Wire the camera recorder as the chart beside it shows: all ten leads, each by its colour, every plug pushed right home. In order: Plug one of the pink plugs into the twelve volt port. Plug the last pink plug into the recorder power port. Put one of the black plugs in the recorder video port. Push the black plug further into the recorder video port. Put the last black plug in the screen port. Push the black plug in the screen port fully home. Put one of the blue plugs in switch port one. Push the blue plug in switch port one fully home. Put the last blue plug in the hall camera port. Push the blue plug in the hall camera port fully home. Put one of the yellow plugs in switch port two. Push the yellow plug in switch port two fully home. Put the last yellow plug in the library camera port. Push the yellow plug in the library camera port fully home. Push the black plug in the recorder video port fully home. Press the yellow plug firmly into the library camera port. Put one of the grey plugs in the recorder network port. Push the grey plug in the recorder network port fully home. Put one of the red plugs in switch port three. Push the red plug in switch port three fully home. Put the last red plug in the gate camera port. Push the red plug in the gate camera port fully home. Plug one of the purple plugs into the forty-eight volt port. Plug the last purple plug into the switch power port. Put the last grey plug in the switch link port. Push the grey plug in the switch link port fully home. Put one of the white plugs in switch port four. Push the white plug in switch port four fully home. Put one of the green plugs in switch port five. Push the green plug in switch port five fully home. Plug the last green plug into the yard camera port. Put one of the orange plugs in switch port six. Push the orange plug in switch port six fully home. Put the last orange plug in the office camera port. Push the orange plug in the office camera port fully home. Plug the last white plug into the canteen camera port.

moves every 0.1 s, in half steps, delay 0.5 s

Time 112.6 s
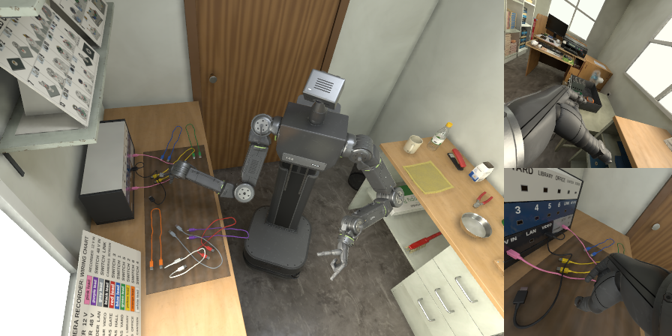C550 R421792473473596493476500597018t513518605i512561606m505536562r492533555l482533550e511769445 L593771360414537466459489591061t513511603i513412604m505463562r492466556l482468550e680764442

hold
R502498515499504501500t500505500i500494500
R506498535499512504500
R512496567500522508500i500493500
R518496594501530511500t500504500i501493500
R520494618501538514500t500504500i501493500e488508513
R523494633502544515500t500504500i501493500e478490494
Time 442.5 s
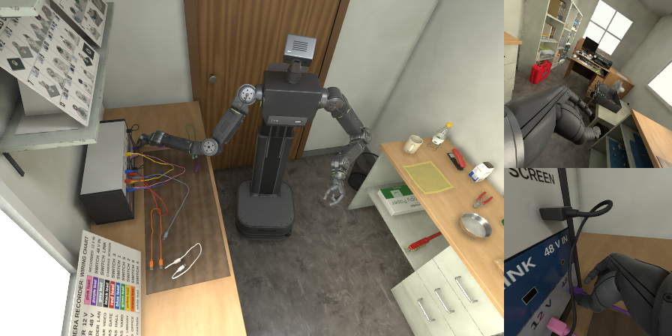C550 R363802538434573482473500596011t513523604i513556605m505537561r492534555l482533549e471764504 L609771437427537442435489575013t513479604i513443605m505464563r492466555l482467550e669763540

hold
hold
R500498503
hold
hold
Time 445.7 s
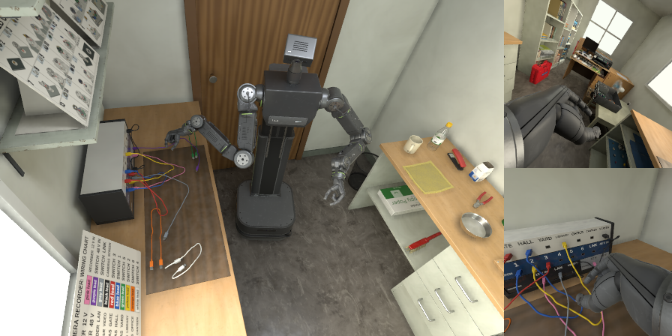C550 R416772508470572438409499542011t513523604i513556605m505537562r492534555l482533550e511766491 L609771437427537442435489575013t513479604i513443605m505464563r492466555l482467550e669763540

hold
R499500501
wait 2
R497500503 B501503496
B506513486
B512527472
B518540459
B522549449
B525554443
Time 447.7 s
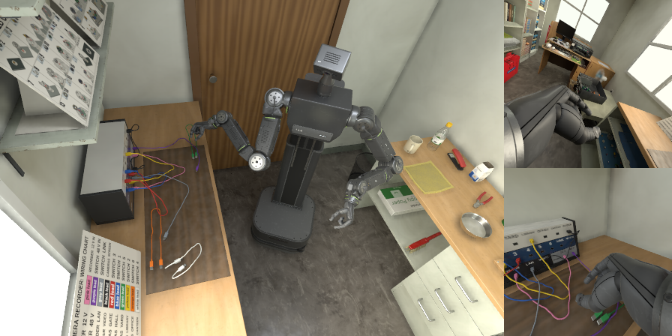C550 R444772529455573448424499564011t513523604i513556605m505537562r492534555l482533550e529766487 L610771407414537465458488590013t513479604i513443605m505464563r492466555l482467550e696763490

hold
hold
hold
hold
hold
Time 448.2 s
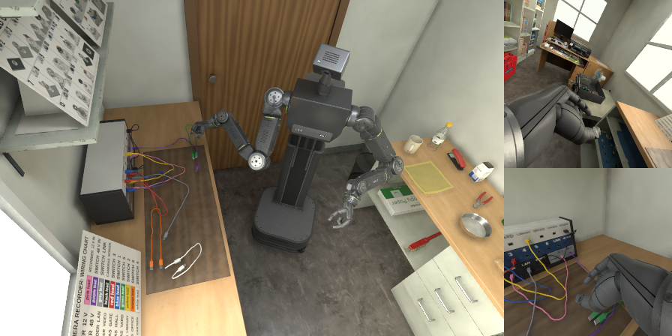C550 R444772530455573448424500565011t513523604i513556605m505537562r492534555l482533550e530765487 L609771408414537466459489590013t513479604i513443605m505464563r492466555l482467550e696763489

hold
R500504503500494500500e496500502
R499512504500488500500e497516519
R495522506500478503500e528578598
R495534506499466501500e558620684
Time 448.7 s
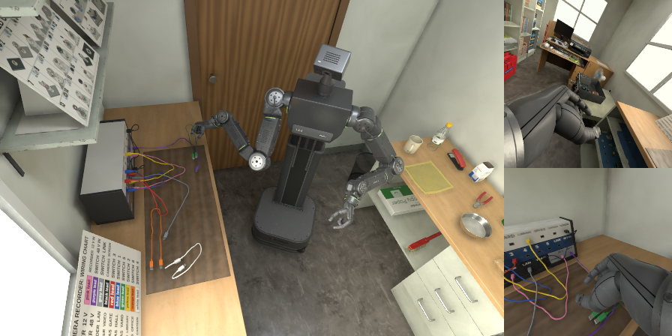C550 R444772530455573448424500565011t513523604i513556605m505537562r492534555l482533550e530765487 L609771407414537466459489590013t513479604i513443605m505464563r492466555l482467550e696763489

R499546507499458499500e559614706
R503556508497452497500e542576683
R502558507497448497500e520544645
R499556504497448500500e511528631
R496554504497448500500e507518636
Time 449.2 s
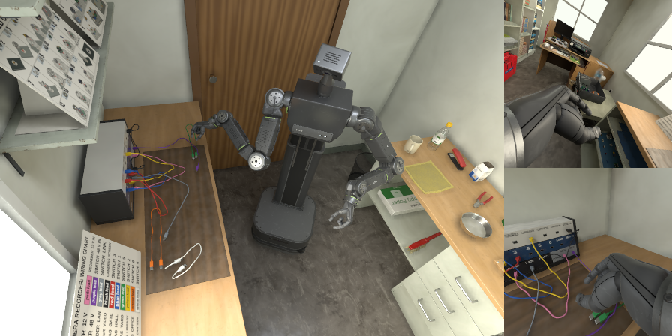C550 R444774530458572445420499559011t513523604i513556605m505537562r492534555l482533550e532775498 L609771407414537466459489590013t513479604i513443605m505464563r492466555l482467550e696763489

R497554506497448500500e505508641
R498554509497448500500e498496643
R498556509497448500500e492486635
R496558507500454500500e486482620
R497562506500460500500e484480599
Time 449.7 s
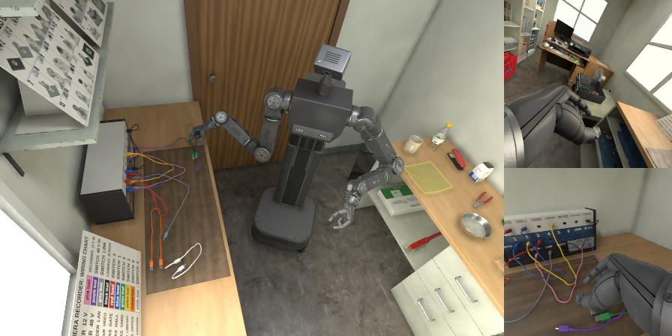C550 R444785530479573434405500530011t513523604i513556605m505537562r492534555l482533550e538786530 L609771407414537466459489590013t513479604i513443605m505464563r492466555l482467550e696763489

R499568504500470500500e490480574
R500568503500480500500e494484554
R500560503e499490531
R501546501
R501528501
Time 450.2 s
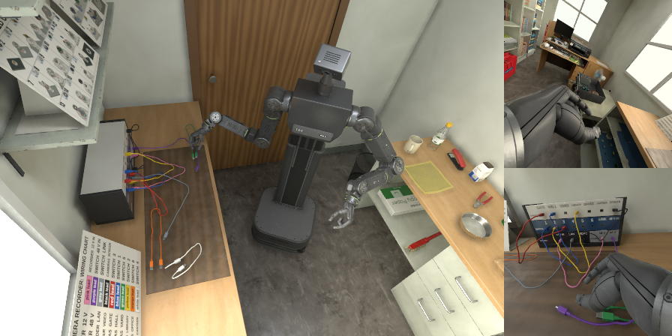C550 R444794531501572431400500498011t513523604i513556605m505537562r492534555l482533550e537785551 L609771408414537466459489591013t513479604i513443605m505464563r492466555l482467550e696763489

hold
hold
hold
hold
hold
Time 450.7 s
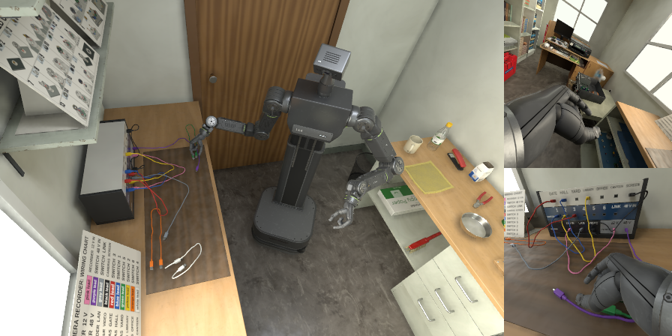C550 R444808531511572432401500484011t513523604i513556605m505537562r492534555l482533550e536782562 L609771408414537466459489590013t513479604i513443605m505464563r492466555l482467550e696763489

hold
R503500494499504501500t500498500i500502500
R505502486499510501500
R510506468499520501500
R513510455500528503500
R517514445499532504500e555514448
R517516442499532504500e556510456
R514520448499528504500e545504474
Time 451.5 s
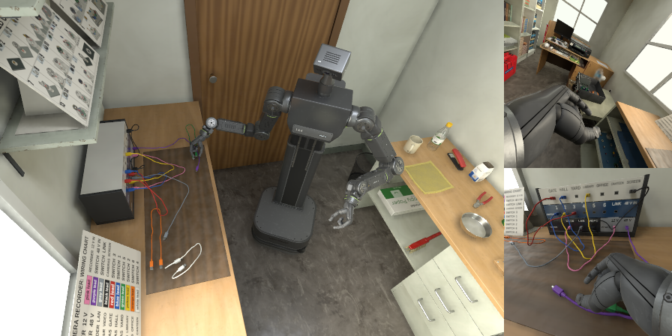C550 R444809531510572432401500485012t513522604i513557605m505537562r492534555l482533550e536782562 L609771407414537466459489590013t513479604i513443605m505464563r492466555l482467550e696763489

R509522460499520504500e532502488
R506526473500512503500e517498502
R502526483e506498511
R501522490e499496516
R500516494e497496519
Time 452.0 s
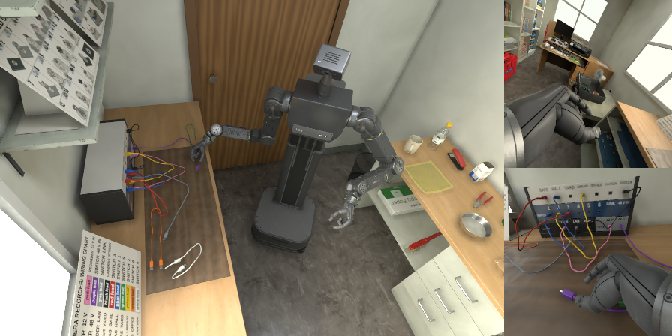C550 R446811521496572431400498504014t513521604i513558605m505537562r492534555l482533550e546785552 L609771407414537466459489590013t513479604i513443605m505464563r492466555l482467550e696763489

hold
R500504500
hold
Rt500502500i500499500
Rt500504500i500497500
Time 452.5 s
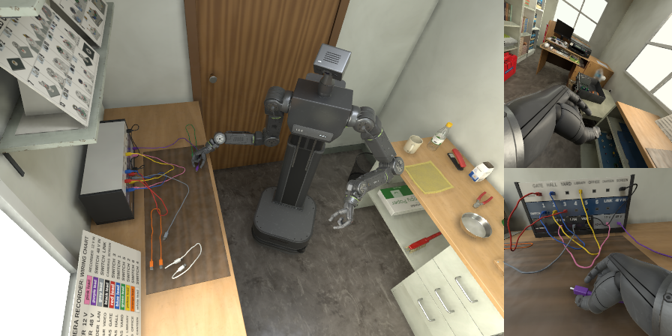C550 R447816516489572431401496511014t513521604i513558605m505537562r492534555l482533550e548784553 L609771407414537466459489590013t513479604i513443605m505464563r492466555l482467550e696763489

hold
Rt500503500i500497500
Rt500503500i500497500
Ri500497500
Rt500503500i500497500
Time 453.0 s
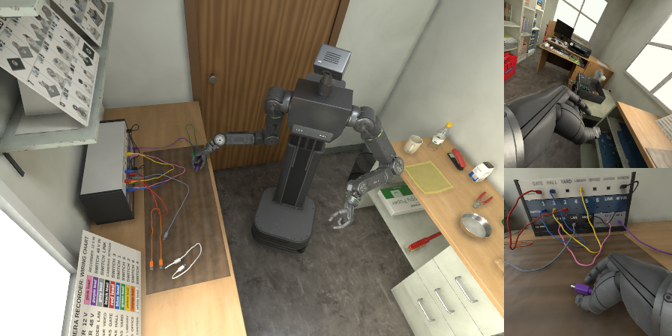C550 R447817516490572431401496511012t513522604i513557605m505537562r492534555l482533550e548784555 L609771407414537466459489590013t513479604i513443605m505464563r492466555l482467550e696763489

Ri500496500
Rt500503500
Ri500496500
Rt500499500i500499500
Rt500503499i501495498m500500499l500500499
Rt500508498i501491497m500500497r500500498l500500498
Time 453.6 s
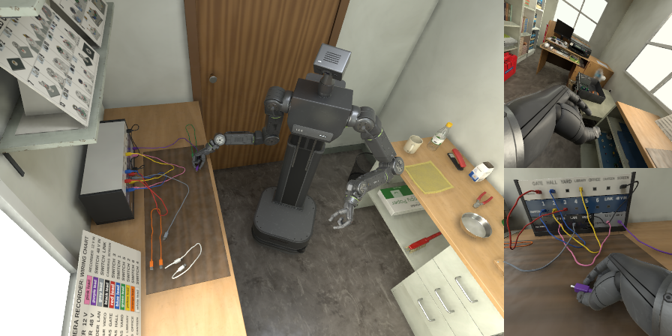C550 R447817516489572431401496511006t513527604i513553605m505537562r492534555l482533550e548784555 L609771407414537466459489590013t513479604i513443605m505464563r492466555l482467550e696763489

Rt501512496i502490496
Ri501491497m500500497r500500497l501500498
Ri501490497m500500497l501500498
Rr500500498
Rt501510497m500500497r500500498l500500498
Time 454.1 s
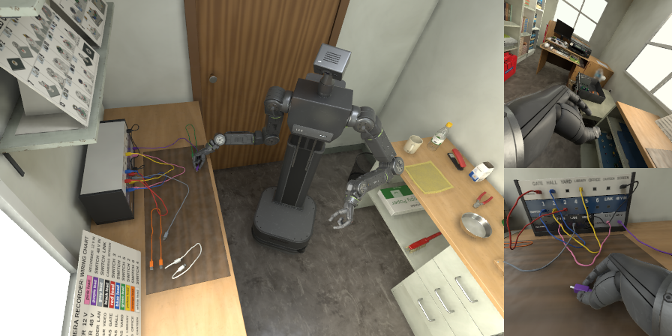C550 R447817516489572431401496511003t513528604i514549605m505537562r492534555l482533550e548784555 L609771407414537466459489590013t513479604i513443605m505464563r492466555l482467550e696763489

Ri502489496r500500498
hold
Rm500500498r500500498l500500498
R499496501t502516494i503485493m500500498
R499490501t502518493i503484493m500500498l500501498e499498510
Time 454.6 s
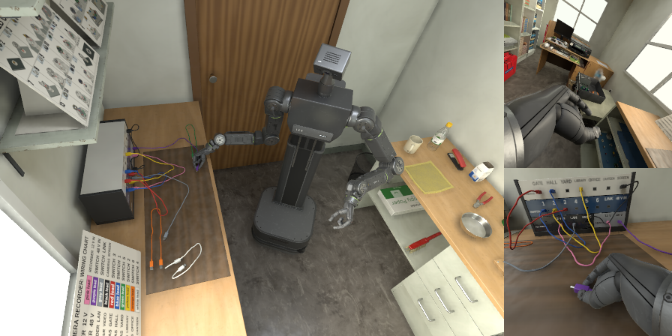C550 R447817516489572431401496511001t513529604i513549605m505537558r492534552l483533547e548784555 L609771407414537466459489590013t513479604i513443605m505464563r492466555l482467550e696763489

R497476503500502500500i503483493m500501498r499501499e497496521
R496458507500504500500t502518493e496492531
R492436512499508499500l500501499e491488543
R485416519499512499500t506517494i493484492r500501499e483484555
R480402525499514499500t506514495i492488494e478486545
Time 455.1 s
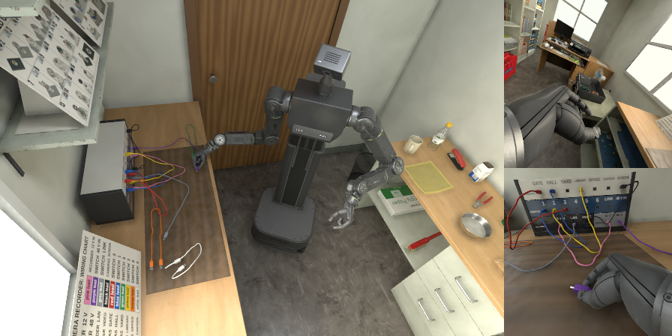C550 R447817516490572431401496511001t513529604i514548605m505537555r492534549l482533544e548784555 L609771407414537466459489590013t513479604i513443605m505464563r492466555l482467550e696763489

R476396527500516500500i494486493r500501499e474492525
R477404525500516500500t508515494i499482492r500501499e475496507
R483424519500514500500e479500500
R488448513500510500500
hold
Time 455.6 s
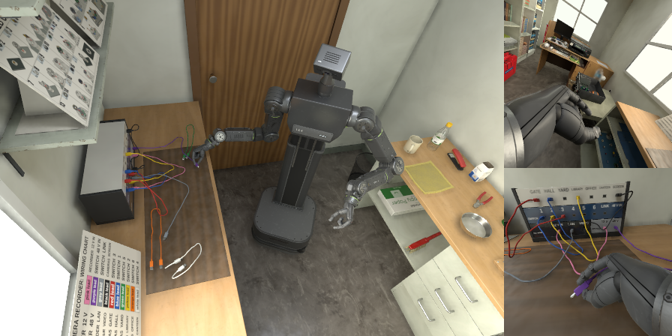C550 R445808518487572432401497515000t507534602i523545605m505538553r491535548l482535543e547782561 L609771407414537466459489590013t513479604i513443605m505464563r492466555l482467550e696763489

hold
Rt506517494
hold
hold
Rt505518493 B501496500
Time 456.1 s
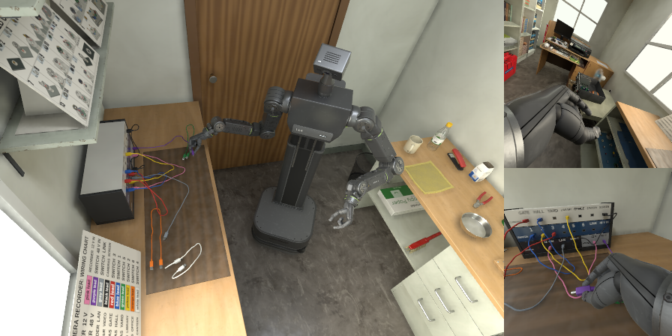C550 R441791522481572433403497525000t506531603i513548605m505538553r492536547l482535542e542781564 L609771407414537466459489590013t513479604i513443605m505464563r492466555l482467550e696763489

B505485500
B510470499
B515457499
B517451499
B516453499
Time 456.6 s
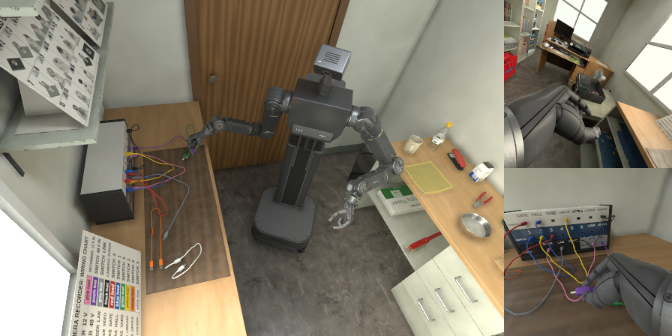C550 R441789522480572434403497526000t506530603i513547605m505538553r492536547l482535542e542781564 L609771407414537466459489590013t513479604i513443605m505464563r492466555l482467550e696763489

Rt506518494i503482492 B513462499
B508476499
hold
Rt513517495
hold
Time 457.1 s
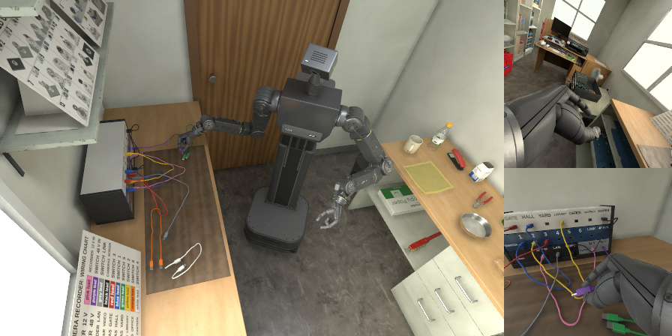C550 R420790522480572434403497526000t503531603i514546605m505538553r492536547l482535542e519781563 L588771406414538466459489591013t513479604i513443605m505464563r492466555l482467550e673763488

hold
hold
hold
hold
hold
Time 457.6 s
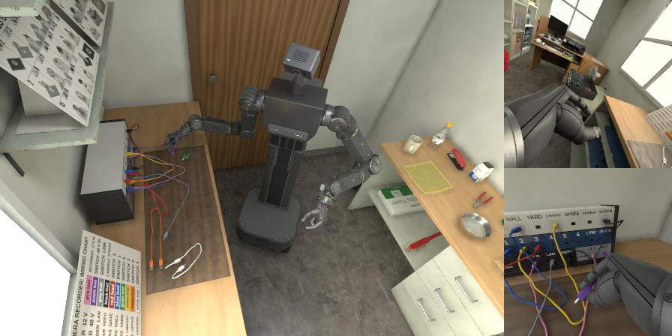C550 R412789522479572434404497526000t499536600i517540603m505538553r492536547l482535542e513781563 L581771406414537466459489591013t513479604i513443605m505464563r492466555l482467550e668763487

hold
hold
hold
hold
hold
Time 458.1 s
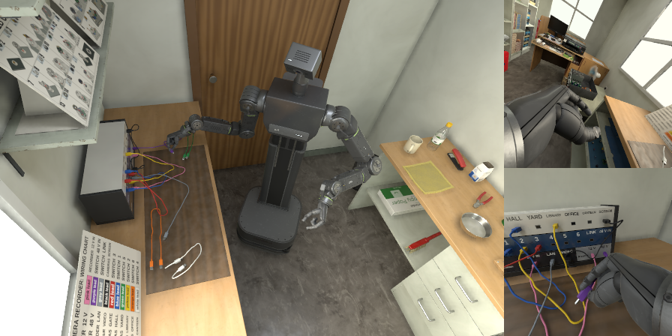C550 R412790522480572434404497526000t499537600i517540603m505538553r492536547l482535542e513781563 L580771406414537466459489591013t513479604i513443605m505464563r492466555l482467550e667763487

hold
hold
hold
hold
hold
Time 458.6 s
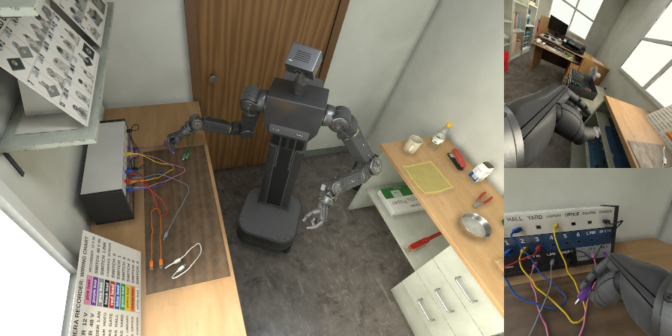C550 R412790522480572434404497526000t499537600i517540603m505538553r492536547l482535542e513781563 L580771406414537466459489591013t513479604i513443605m505464563r492466555l482467550e667763487

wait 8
R495504506501504496500
R488510513504508493500
R479518524506516487500
R469526531510522480500
R460534539511530472500
R454538545511534470500e442496493
R452540548511536467500e433484515
R452540551510536466500e427474534
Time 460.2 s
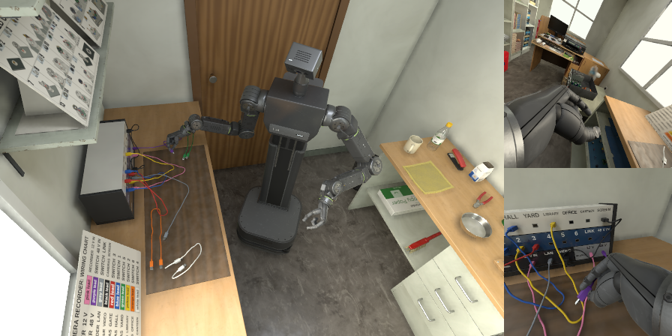C550 R411791523480573435404499528000t499537600i517540603m505538553r492536547l482535542e512782562 L580771406414537466459489591013t513479604i513443605m505464563r492466555l482467550e667763487

R453540549508534467500e428474526
R456540546506532470500
R465538536506526476500
R475536528503520481500
R485536516
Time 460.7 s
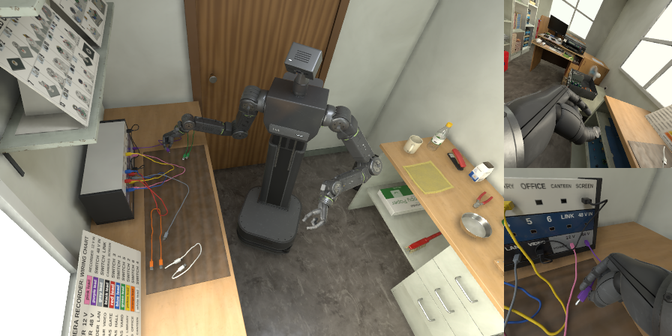C550 R402799532483582445415516550000t498537600i517539603m505538553r492536547l482535542e500780562 L580771406414537466459489591013t513479604i513443605m505464563r492466555l482467550e667763487

R495536509
R499534504
R501530501
R501524501
R501518501t514513497
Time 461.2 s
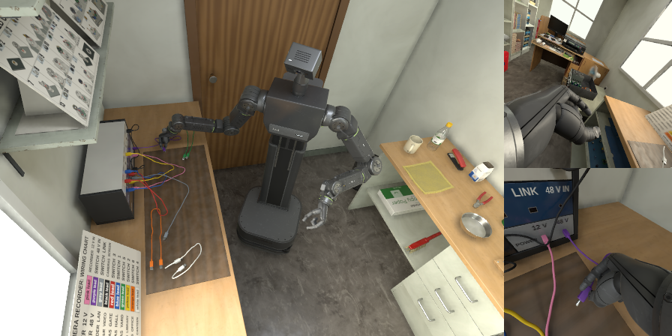C550 R395807539488586450428528564000t498537600i517539603m505538553r492536547l482535542e490777562 L580771406414537466459489591013t513479604i513443605m505464563r492466555l482467550e667763487

Rt513507499i500494497m500499502r500499501l500500501
Rt510496502i498505501m500498506r500499503l500499502
Rt511488504i497514503m500500507r500498507l501498505
Rt512488504i496515502m500500507r500499505l501498506
Rt514491503i497512501
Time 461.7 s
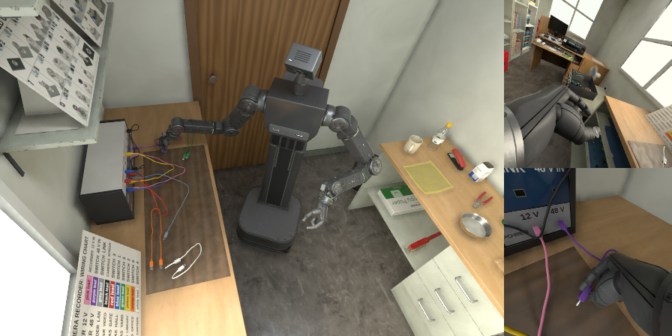C550 R394813539488586450429528564000t498538600i517539603m505538553r492536547l482535542e491778561 L580771406414537466459489591013t513479604i513443605m505464563r492466555l482467550e667763487

Rt511494501i497507500m500500502r500500502l500500503
Rt505498500i498503500m500500501
Rt499499500i499500500r500500502
R501494501i500499500
R501490501
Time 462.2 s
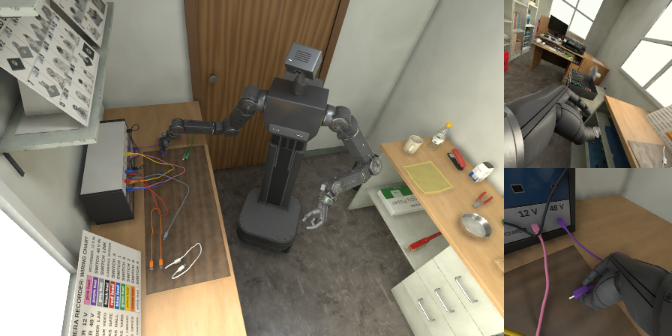C550 R395814539488586450429528565009t510525604i513555605m505537561r492534553l482533549e491778561 L580771406414537466459489591013t513479604i513443605m505464563r492466555l482467550e667763487

R500482503500498500500i500499500
R500476503500496503500
R500474508500488506500
R501478514499480510500
R498484520496470513500
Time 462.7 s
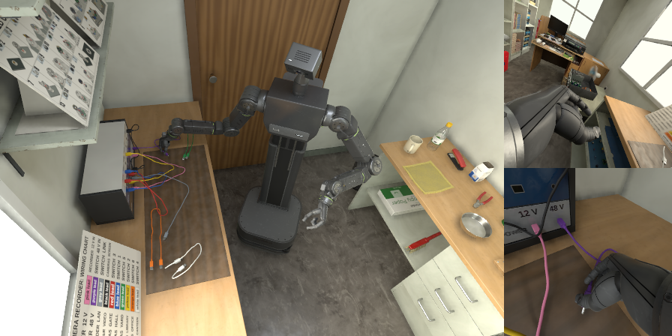C550 R395813539488586450429528565013t513522605i512557606m505537562r492534555l482533550e491778561 L580771406414537466459489591013t513479604i513443605m505464563r492466555l482467550e667763487

R499492526495462517500
R497496527494458519500
R497498530493458520500
R497498530490456520500
R497498530490456520500
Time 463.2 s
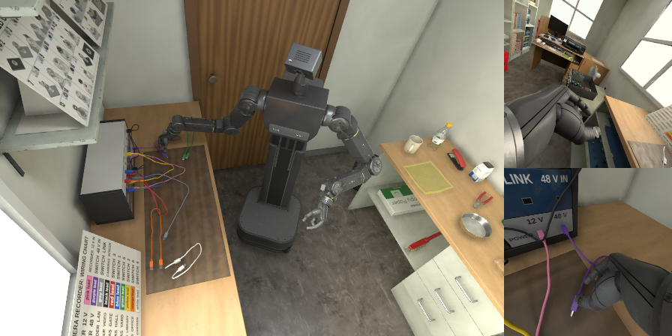C550 R394809541489585449422525557012t513522605i512557606m505537562r492534555l482533550e491777565 L580771406414537466459489591013t513479604i513443605m505464563r492466555l482467550e667763487

R496498531488456519500
R496500531488458519500
R496500531487458518500
R497498530485458516500
R496498529485458516500
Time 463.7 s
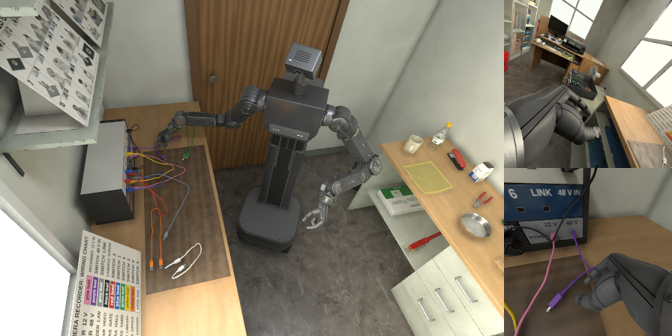C550 R394809546495581442406516530012t513522605i512557606m505537562r492534555l482533550e493773574 L580771406414537466459489591013t513479604i513443605m505464563r492466555l482467550e667763487

R496498526485462514500
R498498520488470511500
R498496514490478508500
R500498508495486506500
hold
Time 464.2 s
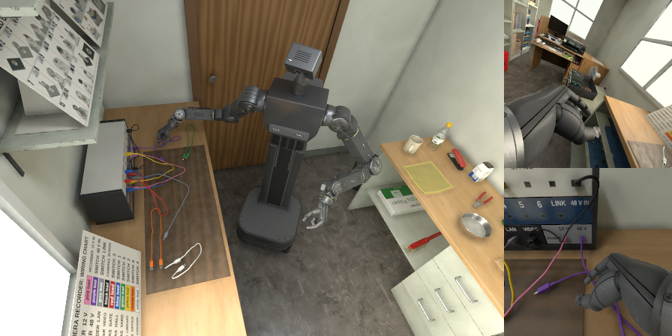C550 R393809551505576435400506500012t513522605i512557606m505537562r492534555l482533550e488768578 L580771406414537466459489591013t513479604i513443605m505464563r492466555l482467550e667763487

R501498501
hold
hold
hold
hold
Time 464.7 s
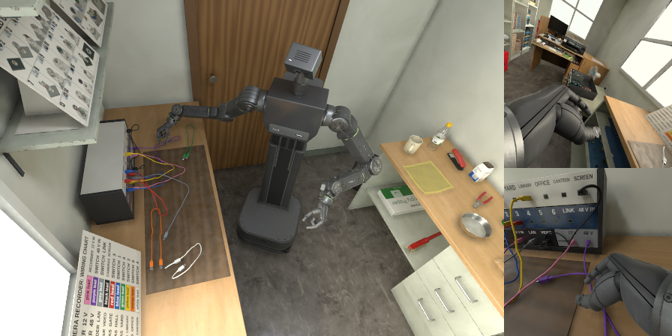C550 R393809554511572431401500485012t513522605i512557606m505537562r492534555l482533550e483766577 L580771406414537466459489591013t513479604i513443605m505464563r492466555l482467550e667763487

hold
hold
R503498497
hold
hold
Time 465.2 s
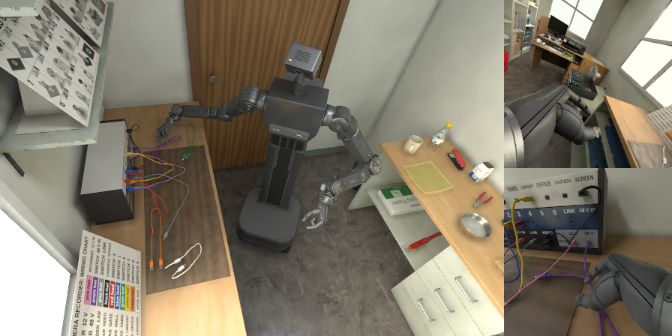C550 R393808554511572431401500484012t513522605i512557606m505537562r492534555l482533550e483766577 L580771406414537466459489591013t513479604i513443605m505464563r492466555l482467550e667763487

hold
hold
R498502493500498500500t500499500i501501500
R493506483500494500500
R485510465500490500500i500501500
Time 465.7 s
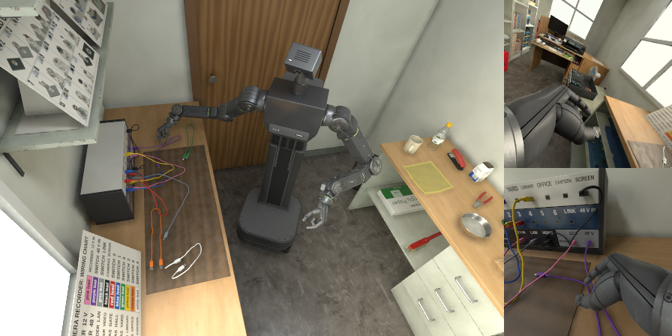C550 R393808554511572431401500484012t513522605i512557606m505537562r492534555l482533550e483766577 L580771406414537466459489591013t513479604i513443605m505464563r492466555l482467550e667763487

R479514452500484500500
R473520438500480500500
R469522429500478500500
R471522428501480501500
R478520429501484501500
R492518434501488501500
R504514439
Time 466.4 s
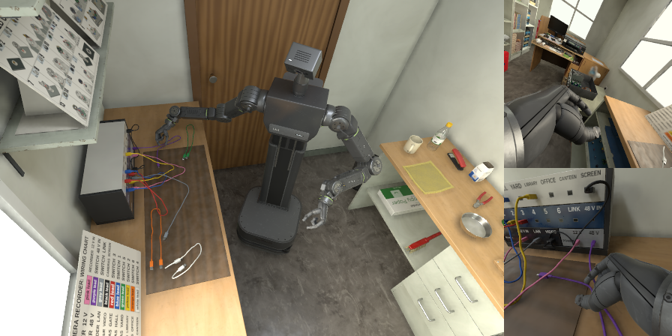C550 R391810550514572432402500480014t513521605i513557606m505537562r492534555l482533550e479766574 L580771406414537466459489591013t513479604i513443605m505464563r492466555l482467550e667763487

R513510444500496500500
R516508450
R519506452
R518504457
R518502459
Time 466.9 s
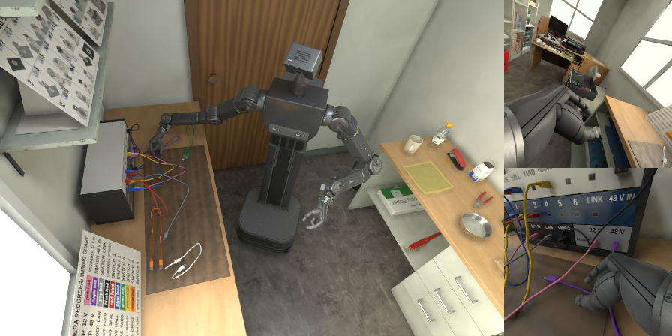C550 R386815535523572434406500467014t513521605i513557606m505537562r492534555l482533550e468763565 L580771406414537466459489591013t513479604i513443605m505464563r492466555l482467550e667763487

R517500464
R514500470
R512500478
hold
hold
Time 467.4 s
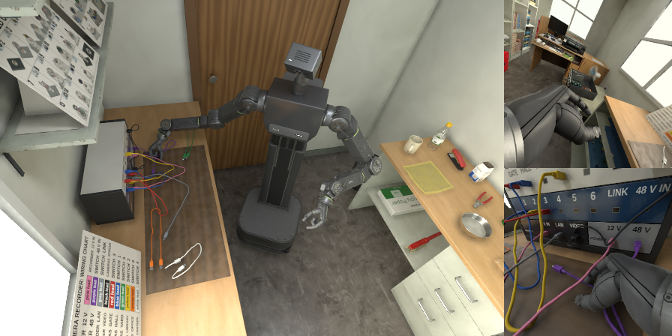C550 R389817525524572435406500465014t513521605i513557606m505537562r492534555l482533550e471767562 L580771406414537466459489591013t513479604i513443605m505464563r492466555l482467550e667763487

R503500497
Rt500504500i500496500
Rt500506500i500494500
Rt500506500
Rt500506500i501493500
